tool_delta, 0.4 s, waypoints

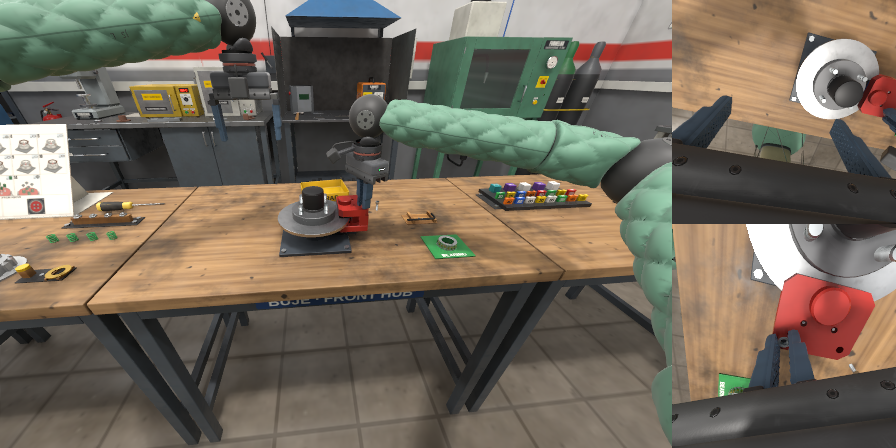R 73 291 578, 0 100 0, -53 0 85, 12. L -193 121 581, 0 100 0, 99 0 10, 110. Base. Head -6 31. Camera 409, 0 53 85, 100 0 0

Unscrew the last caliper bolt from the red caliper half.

R500500500500500403488 L500500500 B500500500
